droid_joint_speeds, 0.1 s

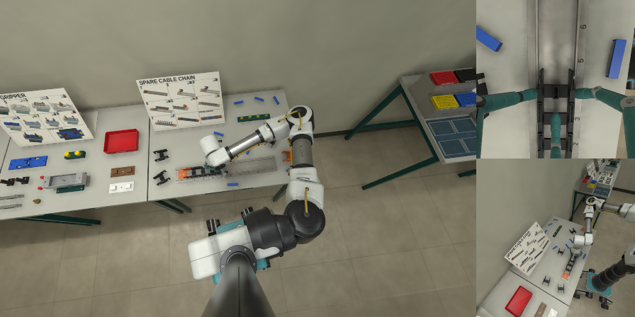R joints 79 29 -107 125 69 -79 -43, 402 -15 28, -1 -1 -100, -79 61 0, 46, tips 0 -35 199, 30 19 199, -15 9 196. Torso joints 446. Base. Camera 34 -22 1095, 34 -10 -93, -28 -96 0

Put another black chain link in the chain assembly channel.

[0.00, 0.00, 0.00, 0.00, 0.00, 0.00, 0.00, 0.76, 0.000, -0.107, 0.021, 0.106, 0.144, 0.034, 0.000, 0.000, 0.000, 0.000, 0.000, 0.000, 0.00]
